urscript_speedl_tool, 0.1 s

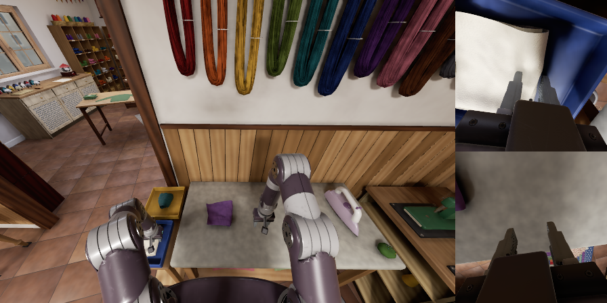R 179 799 383, 0 100 4, 100 0 0, 50. L -406 959 369, -10 99 9, 99 9 12, 29. Base. Camera 1781, 0 63 78, 100 -1 0

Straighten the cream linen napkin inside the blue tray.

speedl(in_tool([0.000, 0.000, 0.000, 0.00, 0.00, 0.00]), a=5) # right
rq_move(120) # right
speedl(in_tool([-0.003, -0.016, 0.001, 0.19, -0.07, 0.02]), a=5) # left
rq_move(190) # left
set_base([0.000, 0.000, 0.00])
